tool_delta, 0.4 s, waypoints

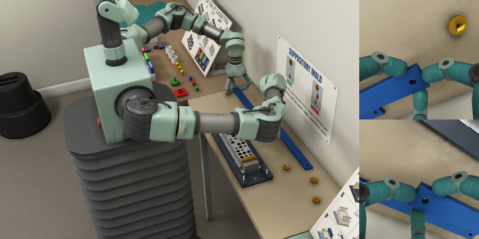R 246 1101 1276, 0 100 0, -29 0 96, 25, tips 0 -12 131, 23 12 132, -21 10 132. L 145 1100 1608, 0 100 0, -29 0 96, 24, tips 0 12 131, 22 -11 132, -21 -11 132. Base. Camera 1164, -6 61 79, 100 10 0

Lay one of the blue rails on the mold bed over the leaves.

R580354489500500501485t500504498i487497494m513497493 L577355489500500501485t500498499i487502494m512502493 B500500500
